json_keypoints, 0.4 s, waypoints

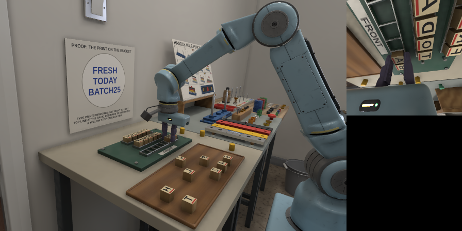R 544 80 36, 0 -1 -100, 100 0 0, 23. Camera 170 663 291, 50 -83 -25, -84 -53 8
{"arm": {"points": [543.6, 80.7, 155.9, 522.3, 80.0, 35.9, 565.4, 79.8, 36.0]}}

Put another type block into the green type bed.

{"arm": {"points": [543.7, 80.7, 155.9, 516.3, 80.0, 35.9, 571.5, 79.8, 36.0]}}
